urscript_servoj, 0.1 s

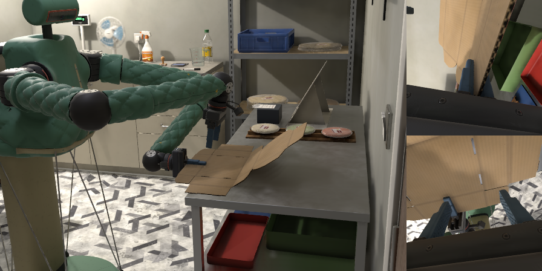R joints 91 36 -91 99 99 -94 62, 765 -106 136, -17 0 -99, 1 -100 0, 80. L joints 79 23 -121 120 -21 -105 25, 696 -12 3, 100 2 -2, -2 0 -100, 5. Torso joints 644. Base. Camera 1243 -1705 666, -29 91 -29, 95 29 -4
servoj([1.5936, 0.6299, -1.5898, 1.7304, 1.7271, -1.6401, 1.0904]) # right
rq_move(69) # right
servoj([1.3841, 0.4099, -2.1081, 2.0952, -0.3634, -1.8252, 0.4381]) # left
rq_move(244) # left
set_torso([0.644])
set_base([0.000, 0.000, 0.0000])

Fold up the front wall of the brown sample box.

servoj([1.5602, 0.5464, -1.5947, 1.6209, 1.7305, -1.6342, 1.0633]) # right
servoj([1.3759, 0.4098, -2.1089, 2.0912, -0.3843, -1.8292, 0.4354]) # left
rq_move(196) # left
set_base([0.000, 0.000, -0.0001])
